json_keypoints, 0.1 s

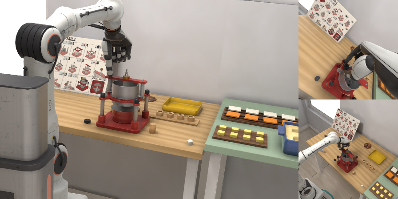R 572 -68 220, 0 -1 -100, 100 0 0, 15, tips 15 41 176, 30 90 178, 9 63 98, -14 58 89, -31 58 79. Base. Camera -944 -441 596, 95 13 -30, 16 -98 8
{"arm": {"points": [571.7, -66.9, 340.4, 554.2, -68.1, 220.4, 589.2, -68.2, 220.4], "thumb": [14.7, 40.6, 176.4], "index": [29.8, 90.3, 178.2], "middle": [9.3, 63.5, 98.2], "ring": [-14.1, 57.9, 88.6], "little": [-31.0, 57.9, 79.5]}, "base": [0.0, 0.0, 0.000]}

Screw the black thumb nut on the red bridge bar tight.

{"arm": {"points": [571.9, -67.1, 340.3, 560.5, -68.2, 220.3, 583.2, -68.3, 220.3], "thumb": [2.0, 49.9, 176.3], "index": [40.9, 82.0, 178.1], "middle": [9.3, 63.4, 97.6], "ring": [-14.2, 57.9, 88.8], "little": [-30.6, 58.0, 79.5]}}
